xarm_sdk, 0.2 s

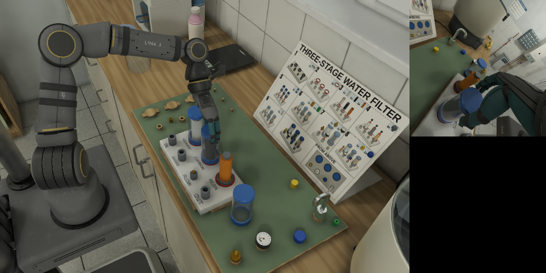R 443 -1 166, 0 0 -100, -18 -98 0, 64, tips 13 1 105, 18 78 106, 3 77 105. Base. Camera 133 -571 822, 32 61 -72, 89 -46 -1
arm.set_servo_cartesian([443.2, -0.6, 166.0, -179.9, 0.0, -10.6])
arm.set_gripper_position(676)
arm.move_thumb(12.9, 0.8, 104.5)
arm.move_index(17.8, 77.7, 105.7)
arm.move_middle(3.4, 77.3, 105.0)
base.move(0.0, 0.0, 0.0)

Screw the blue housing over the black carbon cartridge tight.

arm.set_servo_cartesian([443.5, -1.0, 166.8, -180.1, -0.2, 22.2])
arm.set_gripper_position(678)
arm.move_thumb(13.0, 0.9, 104.5)
arm.move_index(17.8, 77.9, 105.7)
arm.move_middle(3.4, 77.0, 104.9)
base.move(0.1, 0.0, 0.0)
